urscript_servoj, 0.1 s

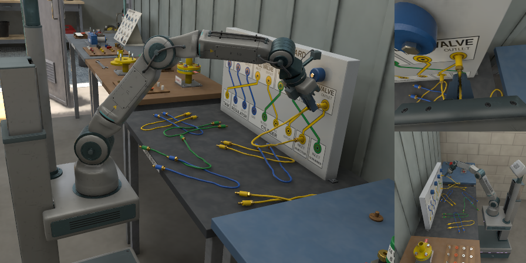R joints 24 30 -18 63 37 58 -46, 668 -332 246, 64 -3 -77, -5 -100 -1, 5. Torso joints 330. Base. Camera -189 -1175 604, 44 82 -37, 89 -46 4
servoj([0.4273, 0.5226, -0.3154, 1.1023, 0.6373, 1.0173, -0.8049])
rq_move(244)
set_torso([0.330])
set_base([0.000, 0.000, 0.0000])

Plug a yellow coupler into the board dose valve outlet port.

servoj([0.4272, 0.5245, -0.3151, 1.1003, 0.6387, 1.0148, -0.8042])
rq_move(255)
